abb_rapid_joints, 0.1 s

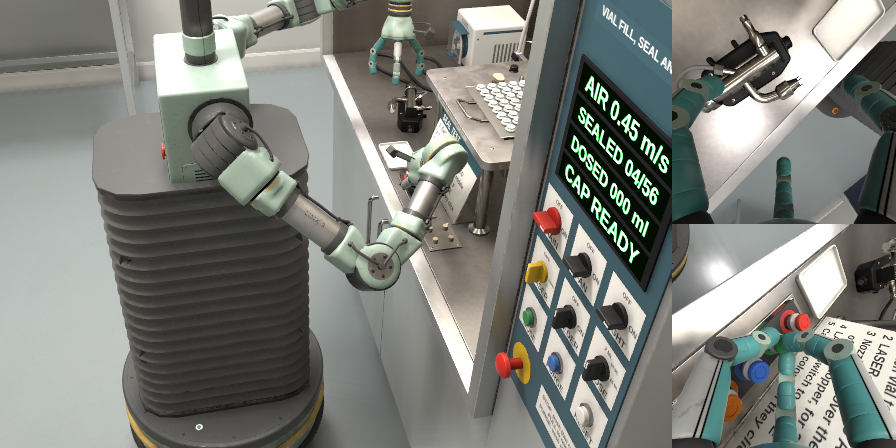R joints 46 26 -35 102 -131 104 171, 491 -33 49, 0 72 -70, 87 34 36, 10, tips 0 -14 147, 5 3 143, -15 12 147. L joints 83 47 -62 82 -137 137 -121, 533 295 146, -7 -23 -97, -28 -93 24, 121, tips 0 68 147, 59 -34 147, -59 -34 147. Torso joints 254. Base. Camera -28 -1459 1093, 18 76 -62, 98 -22 1
T_ROB_R: MoveAbsJ [45.8,25.9,-35.3,102.4,-130.9,104.5,170.7], vmax, fine, tool0;
T_ROB_R: g_MoveTo 10.1;
T_ROB_R: Set_thumb [0.0,-13.9,147.2];
T_ROB_R: Set_index [5.4,2.9,143.2];
T_ROB_R: Set_middle [-14.7,12.2,147.0];
T_ROB_L: MoveAbsJ [82.6,46.6,-61.6,82.3,-136.7,136.9,-121.2], vmax, fine, tool0;
T_ROB_L: g_MoveTo 120.5;
T_ROB_L: Set_thumb [0.0,68.4,146.8];
T_ROB_L: Set_index [59.0,-34.2,146.6];
T_ROB_L: Set_middle [-58.9,-34.3,146.8];
Set_torso [254.1];
Set_base [0.0,0.0,0.0];

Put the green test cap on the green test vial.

T_ROB_R: MoveAbsJ [45.7,25.8,-35.4,102.2,-131.1,104.4,170.7], vmax, fine, tool0;
T_ROB_R: g_MoveTo 0.0;
T_ROB_R: Set_thumb [0.0,-9.9,145.5];
T_ROB_R: Set_index [4.8,2.4,142.9];
T_ROB_R: Set_middle [-11.1,5.7,144.8];
T_ROB_L: Set_thumb [0.0,68.5,146.1];
T_ROB_L: Set_index [59.4,-33.4,146.7];
T_ROB_L: Set_middle [-58.9,-34.7,146.7];
Set_base [0.0,-0.1,0.0];
